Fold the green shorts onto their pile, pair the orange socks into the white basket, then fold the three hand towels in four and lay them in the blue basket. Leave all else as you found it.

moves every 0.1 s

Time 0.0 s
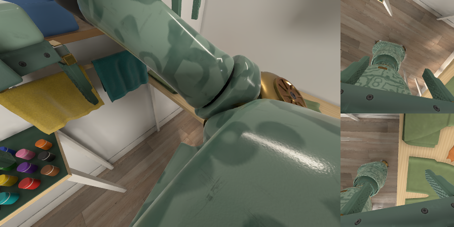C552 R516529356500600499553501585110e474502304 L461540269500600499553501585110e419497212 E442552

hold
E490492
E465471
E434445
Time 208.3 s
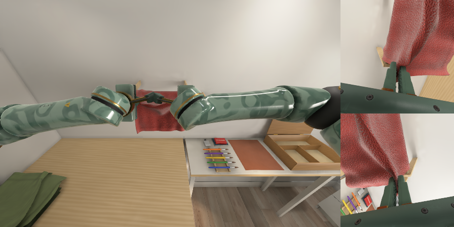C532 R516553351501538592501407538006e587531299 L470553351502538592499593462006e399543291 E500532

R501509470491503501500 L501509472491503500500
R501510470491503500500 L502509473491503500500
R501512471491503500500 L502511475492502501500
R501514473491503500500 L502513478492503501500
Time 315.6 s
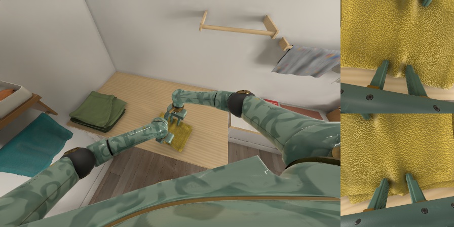C555 R512665343491598483412500548037e566578312 L497664315510598518588500452036e432595267 E486554

hold
R501503499500500500500
R501503499500500500494 L499502500500500500493
hold
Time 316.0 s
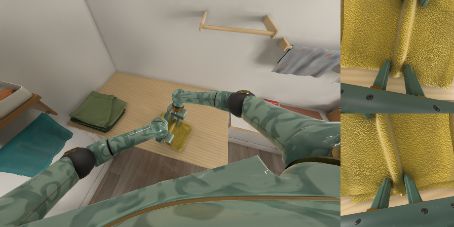C555 R512665343490598483412500548029e566578312 L497664315510598518588500452029e432595267 E486554

hold
hold
R500503499500500500493 L499503500499499500492
hold
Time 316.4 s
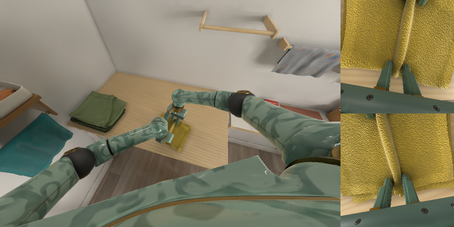C555 R511665343490598483412500548022e566578312 L497664315510598517588499452022e432595267 E486554

L499502500500500501500
hold
R501503499500500500492 L499502500500500500493
hold
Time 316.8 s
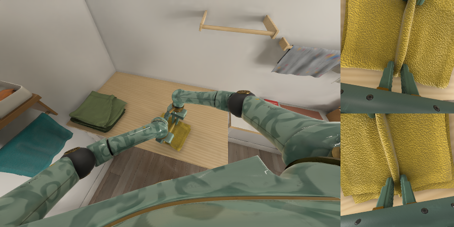C555 R511665343490598483412500548016e567578312 L497664315510598518588500452016e432595267 E486554

hold
hold
R501503499499500500493 L499503500500500500492
hold
hold
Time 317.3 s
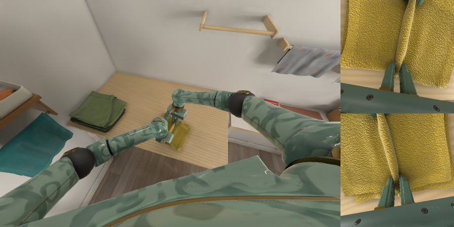C555 R512665343490598483412500548012e566578312 L497664315510598518588500452011e432595267 E486554

hold
R501503499500500500494 L499503499500500501494
hold
R501503499500500499495 L499503499499500500495
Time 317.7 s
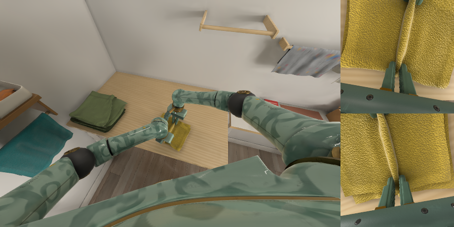C555 R511665343490598483412499548010e567578312 L497664315510598518588500452010e432595267 E486554

R501503499500500499495 L499503499499500500495
R501503499500500500495 L499503499500500500495
hold
hold
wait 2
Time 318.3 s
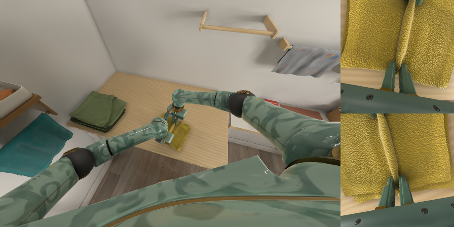C555 R511665343490598483412499548010e567578312 L497664315510598518588500452010e432596267 E486554

R501499499e500496502 L499499499
R501495499 L499495499
R501489499 L500490500
R501483500 L500484500
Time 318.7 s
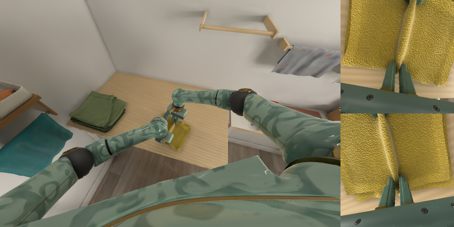C555 R512663342490598483412500548010e568576313 L496662314510598518588500452009e431595267 E486554

R501477500 L500479500
R500474499 L500476499
R500471500500501501500 L500473499500501502500
R499469500501502502500 L499471500501502503500e495488511
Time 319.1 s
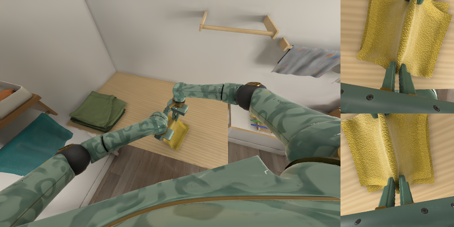C555 R512652342490598484413499548010e573571315 L496652314509598518587501451009e429592269 E486554

R499469499502503503500 L498470500502502503500
R498469498502503504500 L496470500502503504500
R497468497502503505500 L494469500502504505500
R496469496502504505500 L493468499503504505500
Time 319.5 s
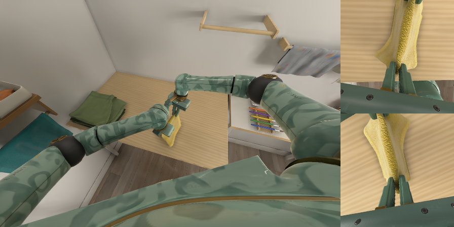C555 R511638342484598488415492552010e581564316 L495638314505598521585507447009e426586274 E486554

R496469496502504504500 L493468499503504504500
R496469496502504504500e513483501 L493469500502504504500
R496469497503504505500 L492469501502504505500
R497470497503503505500 L492469501503504505500
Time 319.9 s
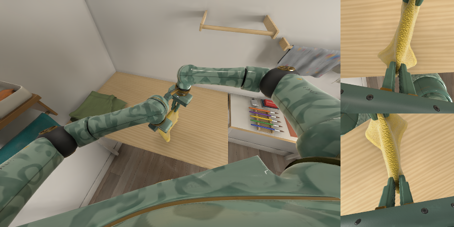C555 R509625341477597493419485557010e587558316 L491625314500597525581515443009e423579278 E486554

R497470498502504504500 L492469501503504504500
R497469499502505503500 L493469502503504504500
R497470499503505503500 L493469503503505503500
R497470500504505503500 L493470503503506503500
